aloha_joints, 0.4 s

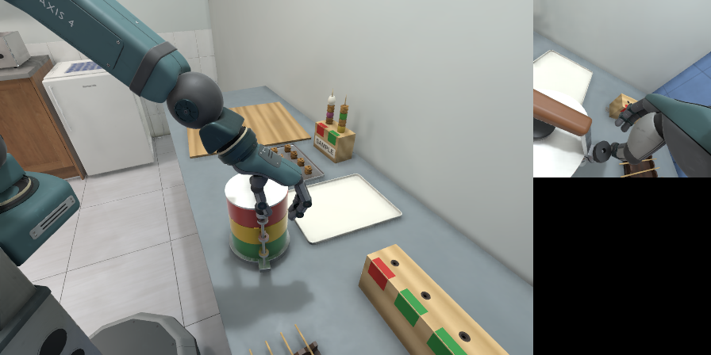R joints 89 21 110 12 0, 87 -563 1041, 0 0 -100, 2 -100 0, 28, tips 11 28 123, 24 71 125, 7 71 125. Torso joints 665. Base. Camera -285 -603 1382, 80 13 -58, 14 -99 -2
[1.549, 0.363, 1.921, 0.207, 0.001, 0.29, 0.011, 0.028, 0.123, 0.024, 0.071, 0.125, 0.007, 0.071, 0.125, 0.665, 0.000, 0.000, 0.000]

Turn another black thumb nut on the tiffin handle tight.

[1.557, 0.392, 1.878, 0.227, 0.003, 0.39, 0.014, 0.018, 0.125, 0.024, 0.071, 0.125, 0.007, 0.071, 0.125, 0.665, 0.000, 0.000, 0.000]
